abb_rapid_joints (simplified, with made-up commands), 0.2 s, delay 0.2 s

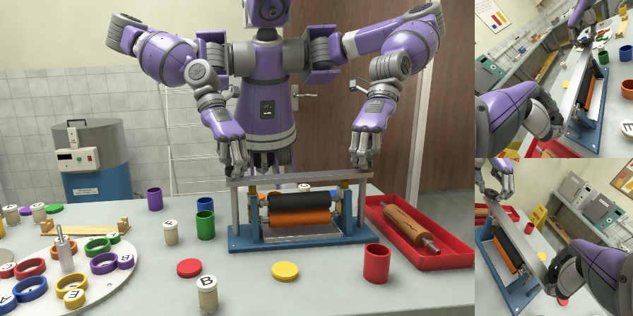R joints 136 48 -129 111 65 -37 54, 533 -150 976, 0 0 -100, 92 40 0, 26, tips 14 26 124, 24 66 125, 6 68 125, -10 43 56. L joints 134 48 -126 105 87 -31 17, 533 142 976, 0 0 -100, -75 67 0, 25, tips 15 -26 124, 23 -66 125, 6 -67 125, -10 -43 55. Torso joints 454. Base. Camera 1190 -167 1190, -96 4 -28, 6 100 -5
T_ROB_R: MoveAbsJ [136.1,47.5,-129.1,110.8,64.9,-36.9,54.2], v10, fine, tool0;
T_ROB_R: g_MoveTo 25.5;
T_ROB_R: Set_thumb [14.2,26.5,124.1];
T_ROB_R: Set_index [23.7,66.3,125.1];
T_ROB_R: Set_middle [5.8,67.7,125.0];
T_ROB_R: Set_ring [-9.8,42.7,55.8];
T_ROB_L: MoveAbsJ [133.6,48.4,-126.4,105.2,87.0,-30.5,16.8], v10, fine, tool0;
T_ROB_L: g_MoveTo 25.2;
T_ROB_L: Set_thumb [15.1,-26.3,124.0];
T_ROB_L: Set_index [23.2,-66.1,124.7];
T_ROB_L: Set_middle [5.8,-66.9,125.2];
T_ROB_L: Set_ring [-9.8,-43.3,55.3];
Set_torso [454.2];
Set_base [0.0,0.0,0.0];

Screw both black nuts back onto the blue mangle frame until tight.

T_ROB_R: MoveAbsJ [129.0,42.8,-119.7,113.6,53.4,-64.6,93.0], v200, fine, tool0;
T_ROB_R: g_MoveTo 10.8;
T_ROB_R: Set_thumb [15.4,42.6,119.8];
T_ROB_R: Set_index [22.9,57.7,122.1];
T_ROB_R: Set_middle [6.6,60.5,123.0];
T_ROB_R: Set_ring [-9.8,42.7,55.7];
T_ROB_L: MoveAbsJ [113.7,48.5,-100.1,88.7,116.1,-51.3,-45.3], v600, fine, tool0;
T_ROB_L: g_MoveTo 10.3;
T_ROB_L: Set_thumb [14.1,-43.3,119.0];
T_ROB_L: Set_index [22.3,-59.5,123.0];
T_ROB_L: Set_middle [5.8,-59.3,122.3];
T_ROB_L: Set_ring [-9.8,-42.9,55.5];
Set_torso [455.9];
Set_base [-0.2,-0.1,0.0];
